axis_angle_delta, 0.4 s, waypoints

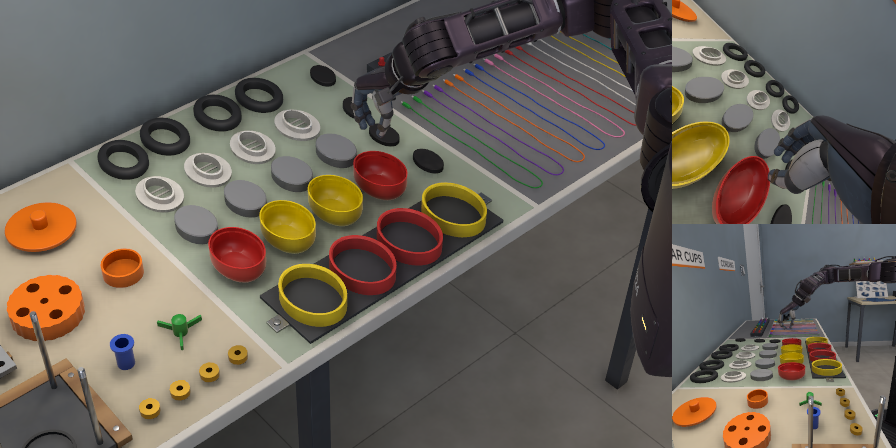R 435 -464 108, 0 0 -100, 71 -71 0, 17, tips 13 25 105, 20 54 105, 5 54 105, -8 34 56, -18 33 50. Base. Camera 372 806 1061, 7 -74 -67, -100 -9 -1

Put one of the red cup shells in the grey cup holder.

position: 0.0 0.0 -3.3; rotation: 0.16 -0.98 0.12 0.1; gripper: 1.7; thumb: 0.0 0.0 0.0; index: 0.0 0.0 0.0; middle: 0.0 0.0 0.0; ring: 0.0 0.0 0.0; little: 0.0 0.0 0.0
base: 0.0 0.0 0.0
